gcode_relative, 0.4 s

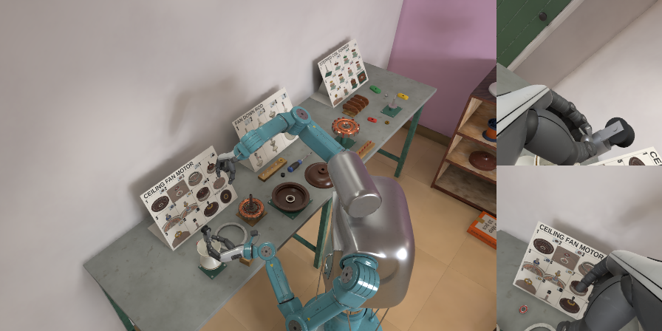R 565 -136 377, 12 32 -94, 79 -60 -10, 31, tips 15 15 124, 15 79 125, 7 44 74. L 593 58 221, 82 -57 0, -56 -81 18, 10, tips 16 -32 125, 24 -58 126, 6 -57 125. Base. Camera 292 901 1488, 12 -70 -70, -99 -13 -4

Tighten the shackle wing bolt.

T2 G91 G1 X-0.6 Y-0.8 Z-0.7 A43.7 B-25.9 C-10.8 S0.0
T2 M100 (thumb) 1.0 -14.4 -4.8
T2 M100 (index) -1.2 7.5 -2.8
T2 M100 (middle) -1.1 4.6 -3.1
